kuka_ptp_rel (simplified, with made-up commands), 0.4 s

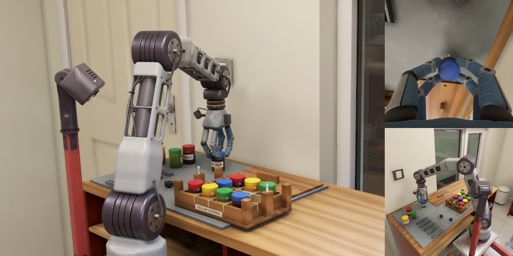R joints -28 17 98 0 65 13, 780 244 68, 0 0 -100, 97 26 0, 25, tips 19 -20 146, 18 21 146, -18 21 146, -18 -19 146. Torso joints 246. Base. Camera -418 -1314 601, 56 80 -22, 81 -58 -5

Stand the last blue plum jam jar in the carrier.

PTP_REL {A1 0.01, A2 -0.58, A3 -1.31, A4 0.00, A5 1.89, A6 -0.01}
GRIP(10.0)
SET_thumb({thumb_x 0.2, thumb_y 1.1, thumb_z -0.2})
SET_index({index_x 0.0, index_y -1.2, index_z -0.6})
SET_middle({middle_x 0.0, middle_y -1.4, middle_z -0.7})
SET_ring({ring_x 0.0, ring_y 0.8, ring_z -1.0})
